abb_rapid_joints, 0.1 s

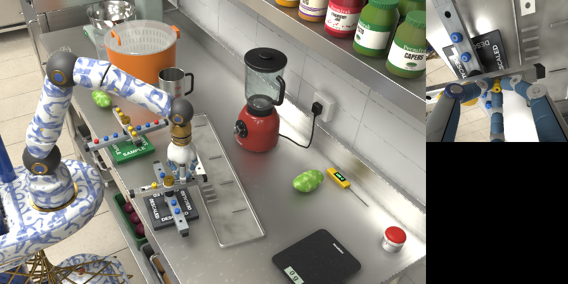R joints 21 17 -15 98 4 65 18, 427 -245 139, 0 -1 -100, 57 -82 1, 12, tips 0 -14 147, 12 7 147, -11 7 146. Torso joints 522. Base. Camera 27 -1113 1107, 38 65 -65, 87 -49 2
MoveAbsJ [21.0,17.1,-15.0,98.4,4.3,64.8,18.2], vmax, fine, tool0;
g_MoveTo 11.6;
Set_thumb [0.0,-13.9,146.7];
Set_index [12.0,7.3,146.7];
Set_middle [-11.4,7.0,146.3];
Set_torso [522.1];
Set_base [0.0,0.0,0.0];

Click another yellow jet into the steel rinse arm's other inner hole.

g_MoveTo 0.0;
Set_thumb [0.0,-12.9,145.7];
Set_index [10.6,5.8,145.7];
Set_middle [-10.4,6.0,145.3];
Set_base [0.0,-0.1,0.0];
